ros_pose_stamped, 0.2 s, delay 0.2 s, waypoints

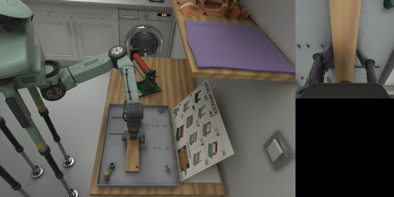R 546 -319 31, 1 4 -100, -95 33 0, 70. Base. Camera 371 -829 890, 29 64 -71, 93 -35 7
pose: {position: {x: 0.5458, y: -0.3192, z: 0.0307}, orientation: {x: -0.580, y: 0.814, z: 0.012, w: 0.015}}
gripper: {position: 0.0701}
base: {forward: 0.0000, left: 0.0000, turn_left: 0.000}

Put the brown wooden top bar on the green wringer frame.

pose: {position: {x: 0.5459, y: -0.3191, z: 0.0311}, orientation: {x: -0.580, y: 0.814, z: 0.012, w: 0.015}}
gripper: {position: 0.0301}
base: {forward: 0.0003, left: -0.0005, turn_left: 0.001}
